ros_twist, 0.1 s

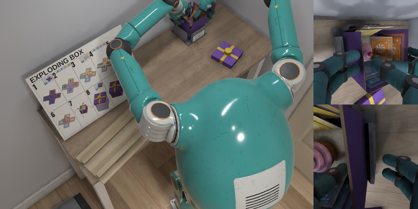R 648 -206 845, 2 16 -99, 31 -94 -14, 48, tips 0 -33 145, 12 32 147, -12 32 146. L 633 -103 921, 33 -44 -83, 15 -85 51, 15, tips 0 16 145, 12 -16 146, -12 -16 147. Base. Camera -392 416 2021, 49 -18 -85, -36 -93 0

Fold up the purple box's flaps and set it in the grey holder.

right_twist: {linear: {x: 0.003, y: -0.014, z: 0.005}, angular: {x: 0.00, y: 0.00, z: 0.00}}
right_gripper: {position: 0.047}
right_thumb: {thumb_x: 0.000, thumb_y: 0.000, thumb_z: 0.000}
right_index: {index_x: 0.000, index_y: 0.000, index_z: 0.000}
right_middle: {middle_x: 0.000, middle_y: 0.000, middle_z: 0.000}
left_twist: {linear: {x: 0.000, y: 0.000, z: 0.000}, angular: {x: 0.00, y: 0.00, z: 0.00}}
left_gripper: {position: 0.015}
left_thumb: {thumb_x: 0.000, thumb_y: 0.000, thumb_z: 0.000}
left_index: {index_x: 0.000, index_y: 0.000, index_z: 0.000}
left_middle: {middle_x: 0.000, middle_y: 0.000, middle_z: 0.000}
cmd_vel: {linear: {x: 0.000, y: 0.000}, angular: {z: 0.00}}
